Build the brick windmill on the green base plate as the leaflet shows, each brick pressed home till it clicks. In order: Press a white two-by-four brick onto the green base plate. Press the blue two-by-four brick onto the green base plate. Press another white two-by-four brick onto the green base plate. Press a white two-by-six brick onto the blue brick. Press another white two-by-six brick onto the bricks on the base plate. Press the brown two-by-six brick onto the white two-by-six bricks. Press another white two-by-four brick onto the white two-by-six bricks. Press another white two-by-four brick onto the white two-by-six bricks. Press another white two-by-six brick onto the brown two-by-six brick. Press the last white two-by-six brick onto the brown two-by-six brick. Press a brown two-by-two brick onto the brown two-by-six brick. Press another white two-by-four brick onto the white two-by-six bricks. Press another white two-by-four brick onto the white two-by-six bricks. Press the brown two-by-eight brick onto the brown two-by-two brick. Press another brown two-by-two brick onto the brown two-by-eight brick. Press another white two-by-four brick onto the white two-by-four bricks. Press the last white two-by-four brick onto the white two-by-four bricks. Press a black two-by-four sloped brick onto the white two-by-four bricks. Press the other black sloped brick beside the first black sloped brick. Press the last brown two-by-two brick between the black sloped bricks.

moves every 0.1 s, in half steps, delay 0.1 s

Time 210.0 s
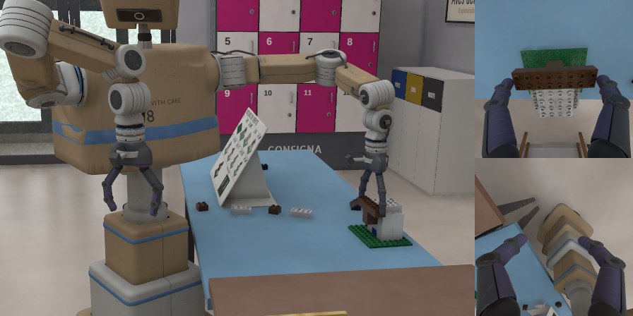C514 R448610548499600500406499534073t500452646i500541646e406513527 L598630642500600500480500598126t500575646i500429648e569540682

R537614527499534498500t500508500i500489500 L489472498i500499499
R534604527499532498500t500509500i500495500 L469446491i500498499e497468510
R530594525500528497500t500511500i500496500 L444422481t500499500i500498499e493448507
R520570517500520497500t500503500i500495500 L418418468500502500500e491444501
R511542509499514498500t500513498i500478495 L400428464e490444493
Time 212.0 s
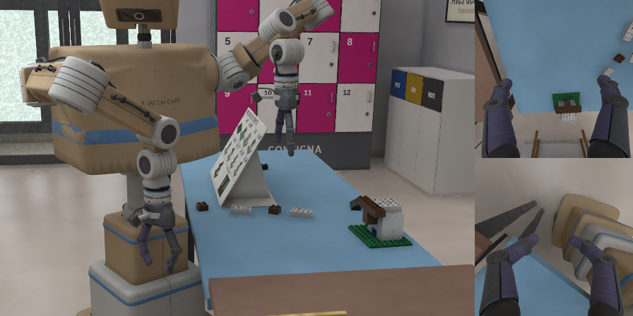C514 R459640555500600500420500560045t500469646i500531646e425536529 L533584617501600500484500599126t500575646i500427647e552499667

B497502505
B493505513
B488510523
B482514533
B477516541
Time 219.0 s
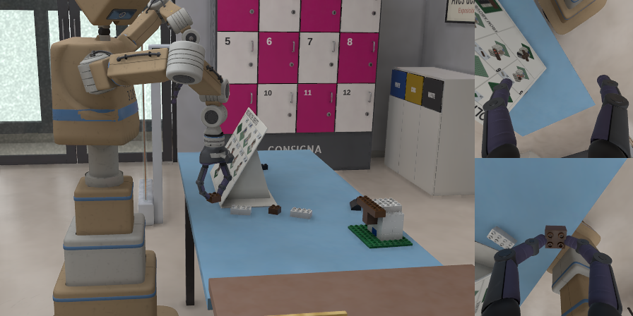C514 R488630654500600500420500440024t500482645i500523645e465531614 L459584791500600500408500539126t500575646i500427647e427499834

R530474394500480500500
R531474393500480500500
R532472390497478500500
R532470390497478500500
R529472397499480498500
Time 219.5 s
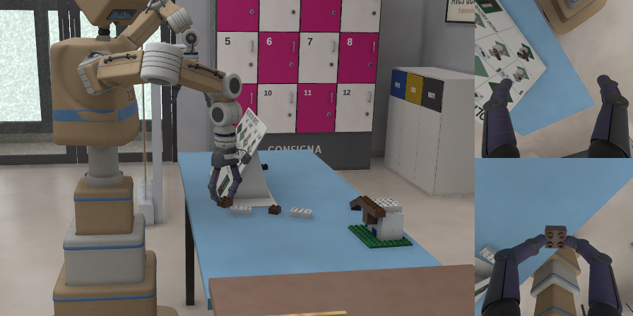C514 R495624627500600501432500427024t500482645i500523645e455532601 L459584791500600500408500539126t500575646i500427647e427499834

R527476408499482498500
R522480425497484500500
R514484451497488500500e505488506
R507488473
hold
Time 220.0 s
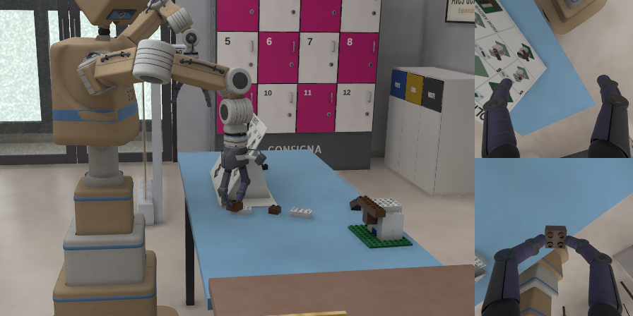C514 R501619606500600501442500418024t500482645i500523645e452530599 L459584791500600500408500539126t500575646i500427647e427499834

hold
R498496501
R498496501499500498500
hold
hold
B500498503
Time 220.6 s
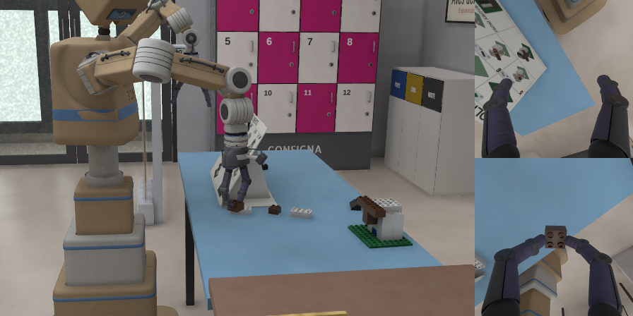C514 R502619606500600500442500418024t500482645i500523645e451530598 L459584791500600500408500539126t500575646i500427647e427499834

B500492510
B500483521
B500474532
B501467541
B502459551
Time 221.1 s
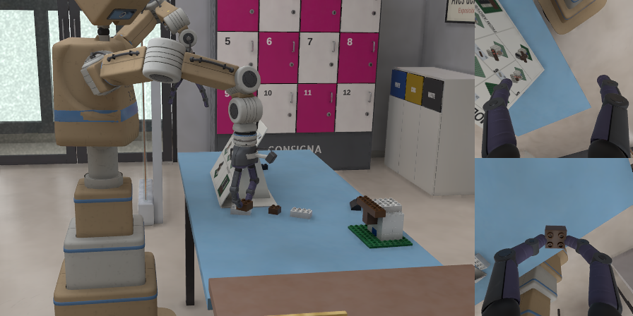C514 R511619607500600500448500414024t500482645i500523645e464530594 L455584788500600500405500532126t500575646i500427647e419499826

B503451560
B503447566
B503443572
B504439576
B504437578
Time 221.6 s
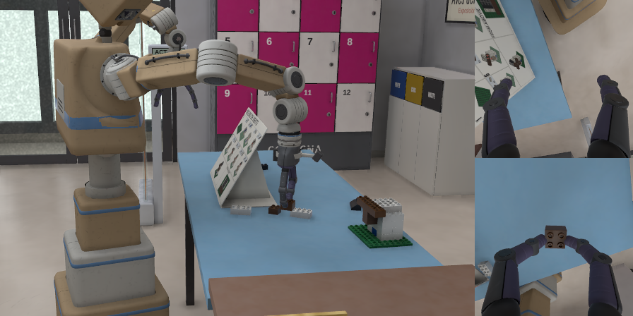C514 R542619612500600500471500404024t500482645i500523645e501530589 L444584774500600500400500508126t500575646i500427647e399499802

B504435580
B504437578
B505438576
B504441573
B503446567
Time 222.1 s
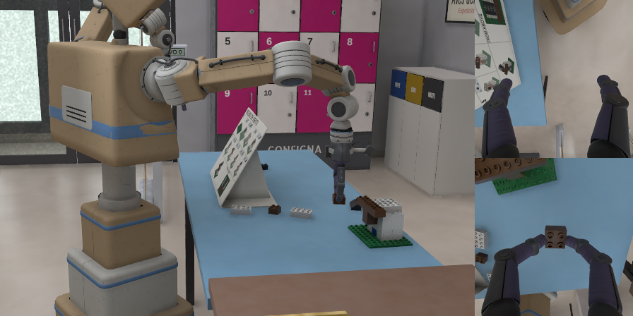C514 R574620626500600500497500400024t500482645i500523645e536530592 L437584757500600501402500482126t500575646i500427647e387499775

B502454558
B502460550
B502467541
B501474531
B500483521
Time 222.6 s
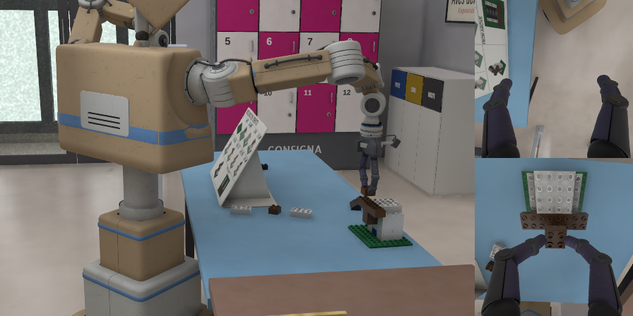C514 R597619644500600500519500402024t500482645i500523645e569530603 L434584741500600501408500460126t500575646i500427647e380499747

Rt500529485i500454473 B500492510
hold
hold
hold
hold
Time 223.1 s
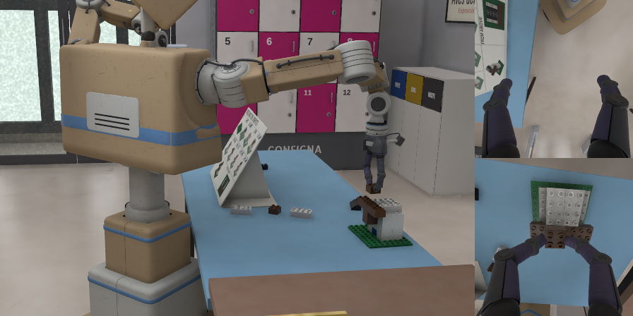C514 R599619647500600500522500402024t500481645i500522645e571530604 L433584739500600500409500458126t500575646i500427647e380499744

hold
hold
hold
R493500493499502498500
R488504484
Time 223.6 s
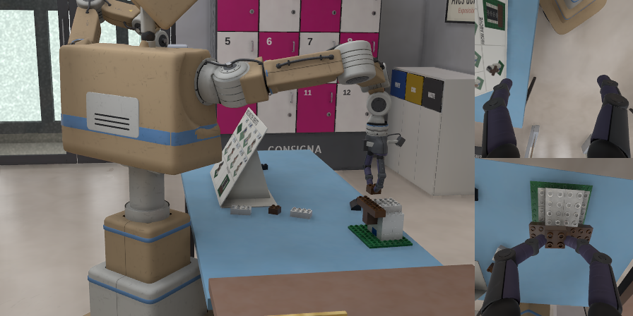C514 R599619647500600500522500402024t500481645i500522645e571530604 L434584739500600500409500458126t500575646i500427647e381499744

R487508482499504498500
R488512484
R491514491e502514496
R495514496e504520505
R497508500
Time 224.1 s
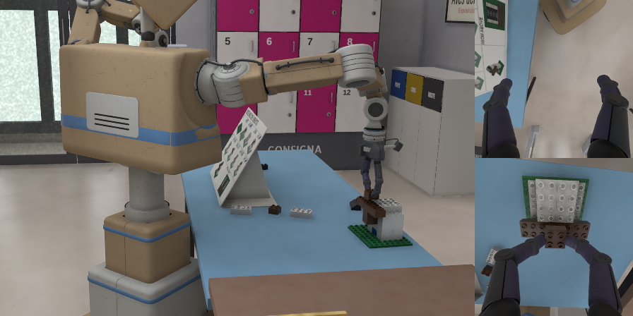C514 R597623643501600499520499402024t500481645i500522645e571532600 L434584739500600500409500458126t500575646i500427647e381499744

hold
hold
R497496500
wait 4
R496496501
hold
hold
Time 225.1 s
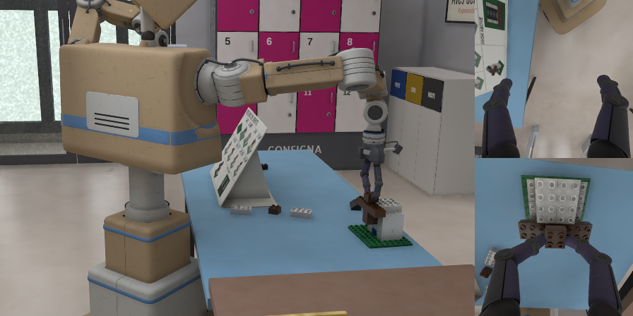C514 R597624643501600499519499402024t500481645i500522645e572534601 L434584739500600500409500458126t500575646i500427647e381499744

hold
R499498498
R500500497
R498502497
R496502498
R497504500
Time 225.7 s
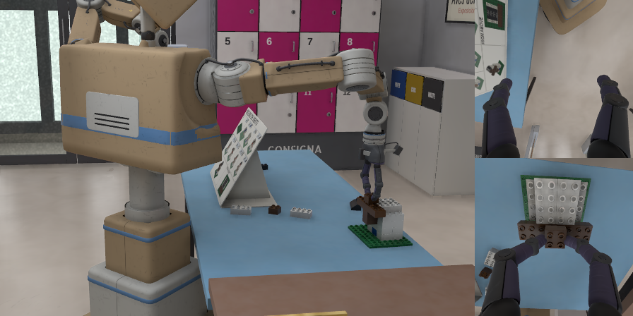C514 R597625643501600499520499402024t500481645i500522645e572534600 L434584739500600500409500458126t500575646i500427647e381499744

R497508500
R497512500
R499516498
R497520500
R499526498t500530484i500455474
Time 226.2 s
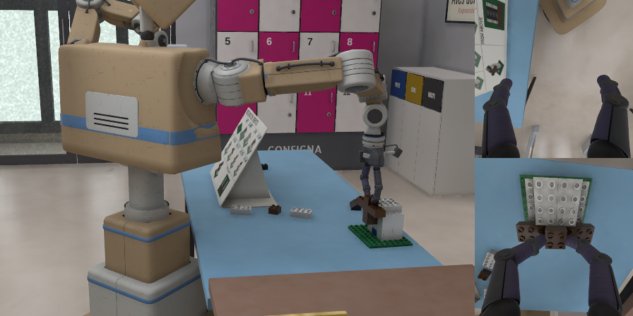C514 R597627643502600499519499402024t500482644i500523645e572535601 L433584739500600500409500458126t500575646i500427647e381499744

hold
R498520497
R499510496
R499500496e500508497
R499498496e500508497
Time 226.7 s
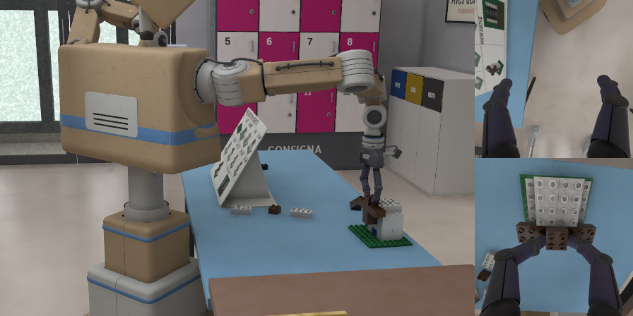C514 R597627643501600499520499402024t500483644i500524645e572536601 L434584739500600500409500458126t500575646i500427647e381499744

Re500504500
R498500497
hold
Rt500522490i500463483
R498498497t500508497i500486496
R498494497t500499500i500501500
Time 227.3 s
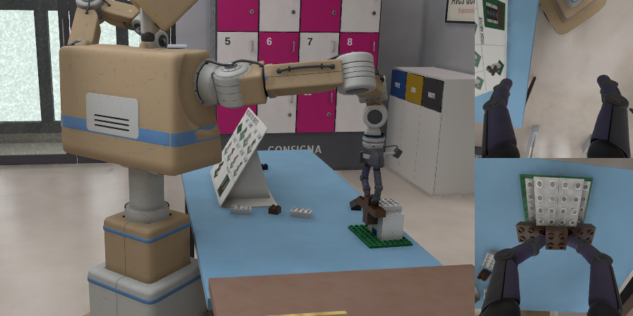C514 R597627643501600499520499402025t500482644i500524646e572536601 L434584739500600500409500458126t500575646i500427647e381499744

R498492497t500497500i500503500
R497490500t500496500i500505500
R497486500t500480501i500517500
R496486501t500473501i500522500
R496484501t500479501i500516500
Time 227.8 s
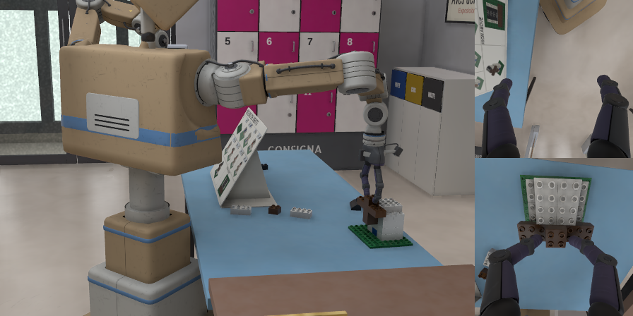C514 R597625643501600499519499402059t500463646i500539646e572535600 L434584739500600500409500458126t500575646i500427647e381499744

R490480503501502502500i500508500
R466470515501510502500
R440464529501520502500
R418480540500534500500
R404506545500548500500
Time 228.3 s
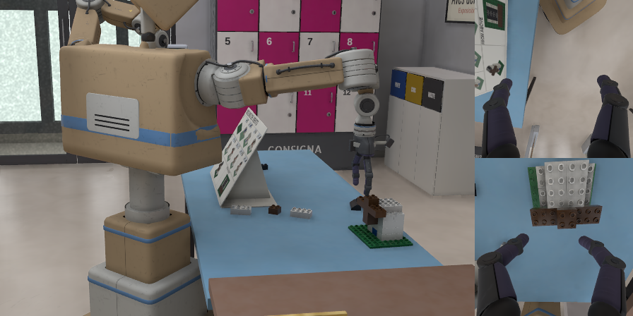C514 R588620648501600500508500400076t500454646i500546646e571534599 L434584739500600501409500458126t500575646i500427647e381499744

R403520546501556502500
R404522548500558503500
R401522547500560503500
R402520549501560502500e496506572
R402520549501562502500e488504583
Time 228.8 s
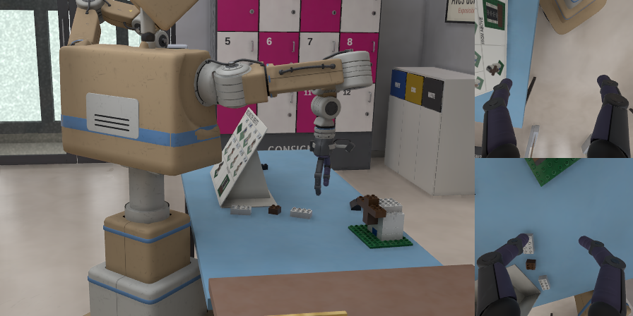C514 R560626662501600500453500412076t500453646i500546646e572536615 L434584739500600501409500458126t500575646i500427647e381499744

R401520547501560502500e482512587
R401522547501562502500e477518588
R404520548501562502500e468508592
R402522549500562500500e457510601
R403522546500560500500e451518595
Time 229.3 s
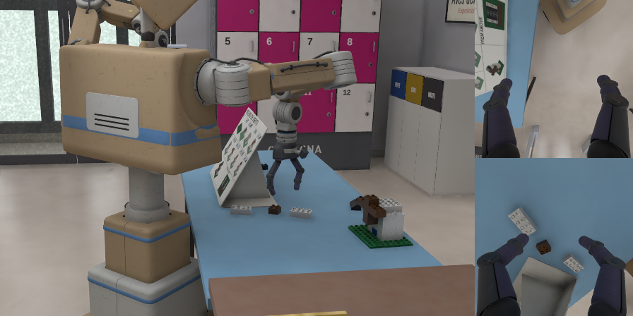C514 R534632676501600499413500451076t500453646i500546646e564538641 L434584739500600501409500458126t500575646i500427647e381499744

R405520547501560502500
R405520547501560502500
R410520543501556502500
R423516536502550499500e438506560
R443510527502538499500e450498544
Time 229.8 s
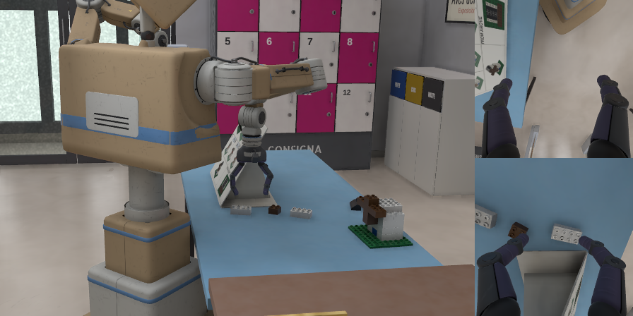C514 R509639688500600499400500502076t500453646i500546646e547544662 L433584740500600500409500458126t500575646i500427647e381499744

R466504517503522500500e472504523
R485502506501510502500e490504507
hold
R500498497
hold
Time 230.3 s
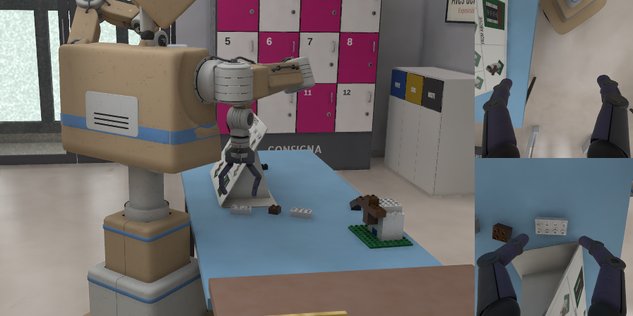C514 R505640691500600500401500512076t500453646i500546646e543544665 L433584739500600500409500458126t500575646i500427647e381499744

R500502497
R506524495500502500500
R510546493
R506550495
R503542498
R500526497
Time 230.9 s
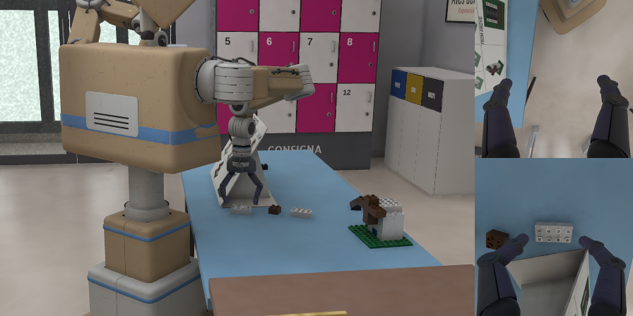C514 R506649691500600499401500513076t500453646i500546646e543552665 L433584740500600500409500458126t500575646i500427647e381499744

R500512497
hold
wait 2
R499498498
Rt500505500i500495500
hold
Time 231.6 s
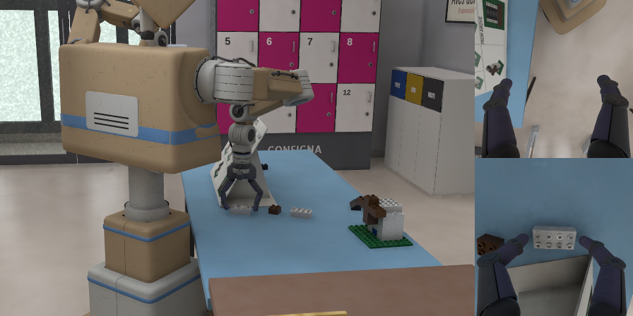C514 R506652691500600500401500513076t500454646i500546646e543553665 L433584740500600500409500458126t500575646i500427647e381499744

Rt500505500i500495500
Rt500505500i500495500
Rt500505500i500495500
Rt500505500i500495500
Rt500500501i500500501
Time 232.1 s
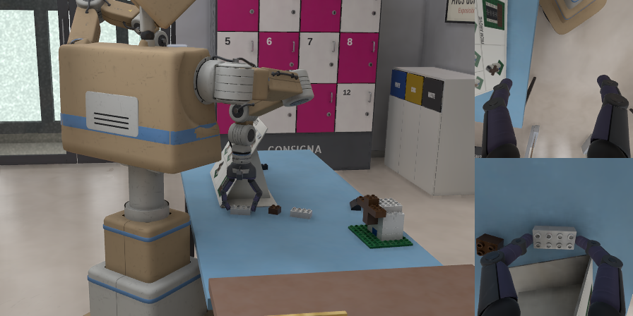C514 R506652691500600500401500513061t500462646i500539646e543553665 L433584740500600500409500458126t500575646i500427647e381499744

Rt500513498i500481497
Rt500526493i500462489
Rt500536487i500449478
R500494497
R502478496t500536487i500448477
R507460493
R527440483500506500500
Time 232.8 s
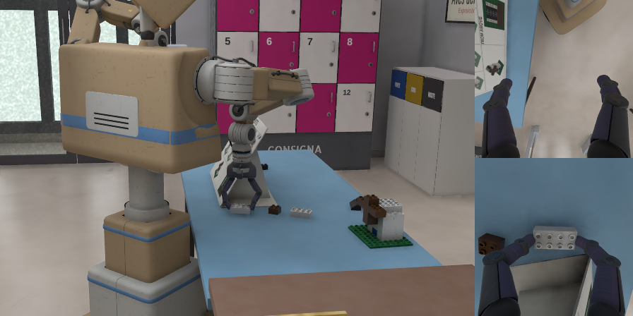C514 R506649690500600500401500513056t500465645i500538646e544551664 L433584740500600500409500458126t500575646i500427647e381499744

R552428472500514500500
R575436460500522500500e564448439
R592450450500530500500e570456422
R600458444500536500500
R600460444500538500500
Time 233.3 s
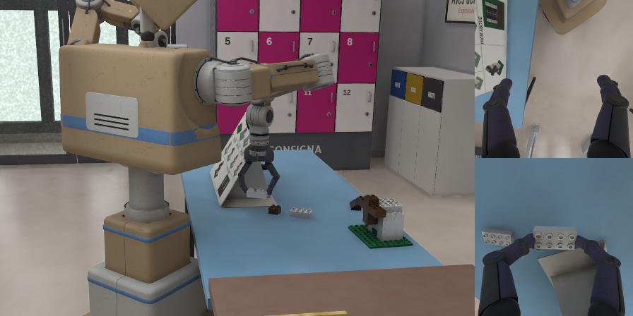C514 R522635682500600501404500529056t500465645i500538646e557540651 L433584739500600500409500458126t500575646i500427647e381499744

R599460445498538501500e547470401
R600460447497538500500e531460410
R600460447499540498500e525468408
R598460448499540498500e520484409
R602460446499540498500e512488415
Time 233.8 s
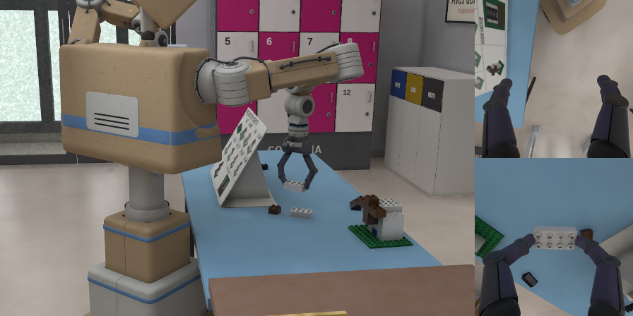C514 R552623666500600501423499564056t500465645i500538646e571531618 L434584739500600500409500458126t500575646i500427647e381499744

R603462448499538498500
R602470450499538498500
R608476451499540498500e498490460
R613484455499540498500e498490480
R612490460499538498500e499496496
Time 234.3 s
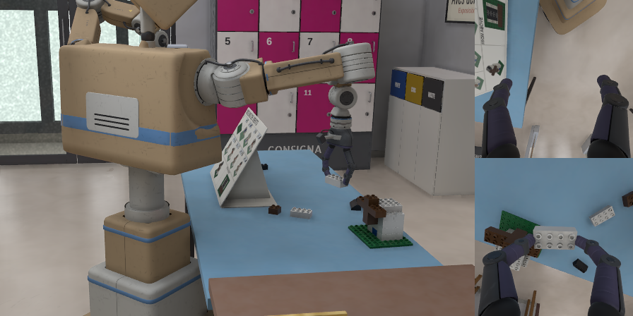C514 R578616654499600501448499586056t500465645i500538646e571530603 L434584739500600500409500458126t500575646i500427647e381499744

R602496463498536497500
R591496469498532497500
R565496477499522496500
R542496487499514496500
R518496494
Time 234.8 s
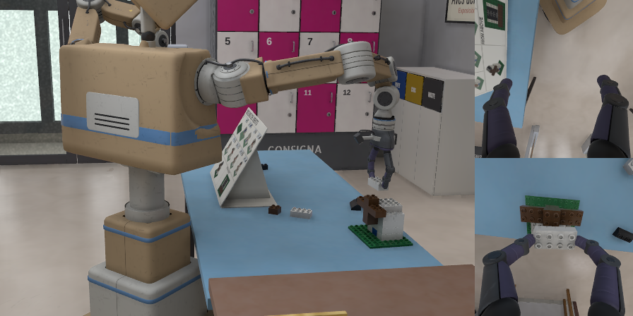C514 R605615644499600501478499598056t500465645i500538646e571530605 L434584739500600500409500458126t500575646i500427647e381499744

R504496499499502498500
hold
hold
R494514499
R494530499502500499500
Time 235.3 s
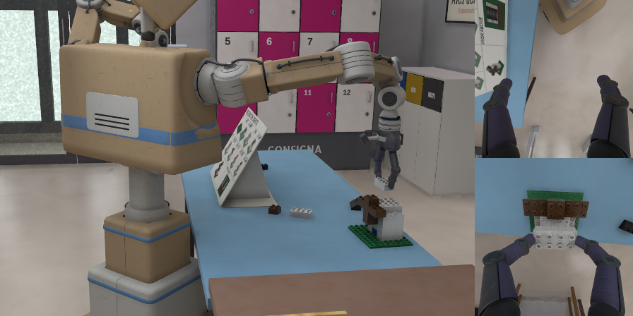C514 R607616644500600500480500598056t500465645i500538646e571531606 L434584739500600501409500458126t500575646i500427647e381499744

R496534501
R497528500
R494520499
R492512499
R494504499
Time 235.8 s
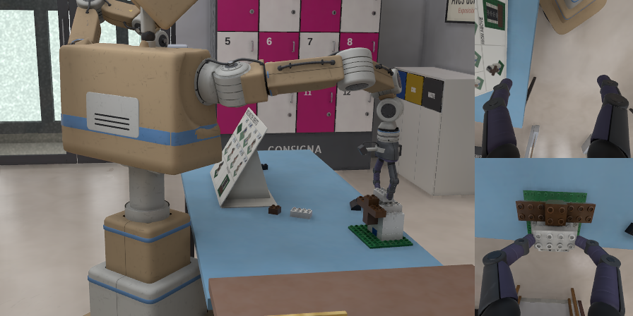C514 R606624644500600500480500598056t500465645i500538646e572535606 L434584739500600500409500458126t500575646i500427647e381499744

hold
R497498500
hold
hold
hold
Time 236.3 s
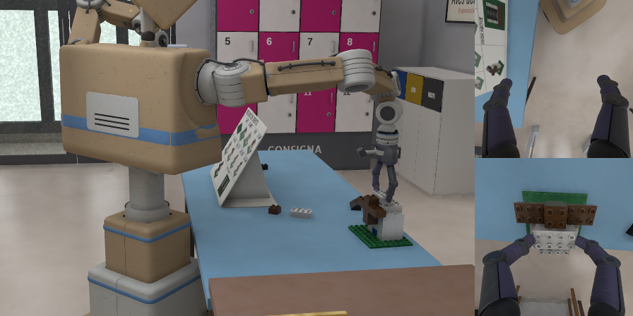C514 R606625644500600501480499598056t500465645i500538646e572535606 L434584739500600500409500458126t500575646i500427647e381499744

R496496498
R493496497
R493500497501500502500
R496502498
R497504500
R497508500
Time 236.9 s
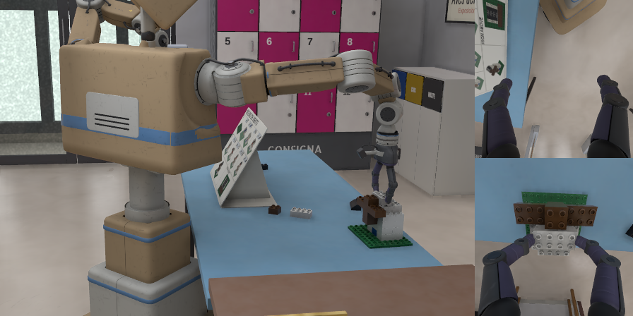C514 R606625643499600501480499598056t500465645i500538646e572535605 L434584739500600501409500458126t500575646i500427647e381499744

R497512500
R496518498
R497522500
R496526498
R496524498498500501500
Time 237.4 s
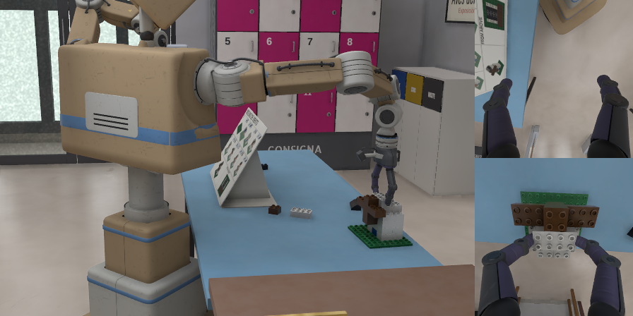C514 R605627644500600501480499598056t500464645i500537645e572537606 L433584739500600500409500458126t500575646i500427647e381499744

R498520497i500450479
R498508497
R498498497
R498498497
hold
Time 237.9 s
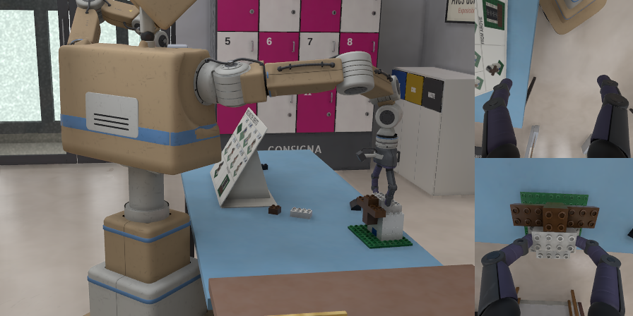C514 R606628644499600501480499598056t500464645i500537645e572537606 L434584739500600500409500458126t500575646i500427647e381499744

hold
hold
R498496497t500528492i500460487
R498494497t500510498i500485498
R496490498t500499500i500501500
R496488498t500497500i500502500
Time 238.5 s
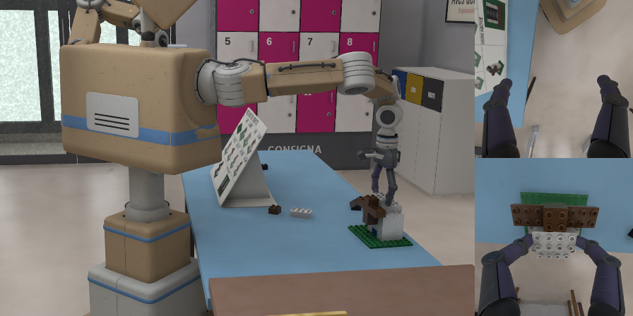C514 R606627643499600501480499598059t500463645i500538646e572536606 L434584739500600500409500458126t500575646i500427647e381499744

R497486500t500495500i500504500
R497484500t500490500i500509500
R496482501499500498500
R492476503t500495500i500505500
R477460519499492498500
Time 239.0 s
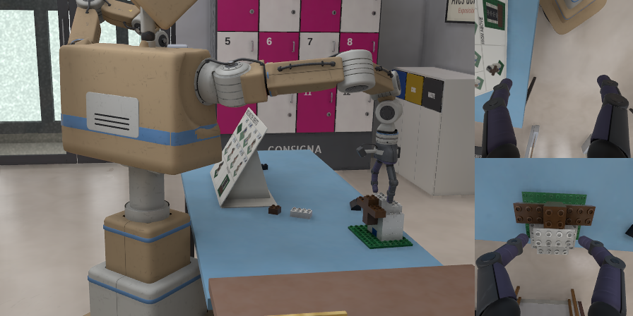C514 R605624644500600500480500598077t500452645i500546646e572535605 L434584739500600501409500458126t500575646i500427647e381499744

R455448537500482500500t500501501
R431470555500470500500
R417504566500460500500
R413528568500454500500
R412538566500450500500
